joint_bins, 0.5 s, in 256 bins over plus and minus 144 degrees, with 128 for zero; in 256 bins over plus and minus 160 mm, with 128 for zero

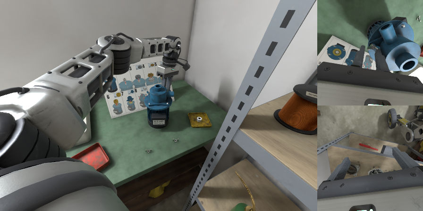R joints 46 135 -120 133 67 -25 3, 13 -456 47, 0 0 -100, 0 100 0, 110. L joints 96 34 -109 39 -75 93 -92, 565 377 181, -14 1 -99, -99 9 14, 27. Torso joints 435. Base. Head 39 39. Camera 107 54 520, 60 49 -63, 63 -78 0

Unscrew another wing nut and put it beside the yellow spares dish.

128 128 128 128 128 128 128 255 128 128 128 128 128 128 128 40 128 128 128 128 128 128
